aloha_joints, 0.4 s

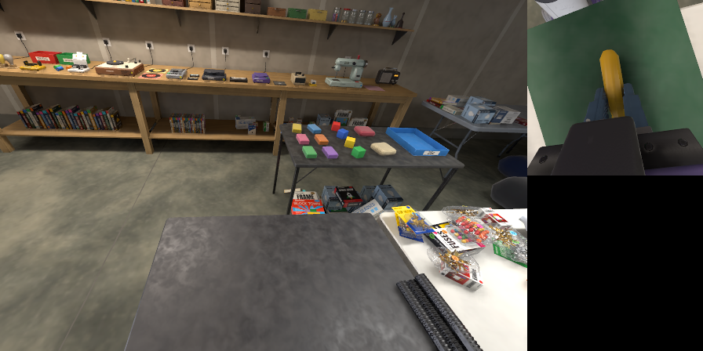R joints -50 26 28 17 -12 19 -172, 387 161 31, -50 0 -87, 1 100 0, 24. Torso joints 173. Base. Camera -1675 -376 725, -11 -80 -60, -99 8 8
[-0.875, 0.455, 0.485, 0.304, -0.216, 0.335, -3.008, 0.26, 0.173, 0.000, 0.000, 0.000]

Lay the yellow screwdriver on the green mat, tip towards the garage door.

[-0.852, 0.457, 0.467, 0.308, -0.200, 0.330, -3.007, 0.00, 0.173, 0.000, 0.000, 0.000]
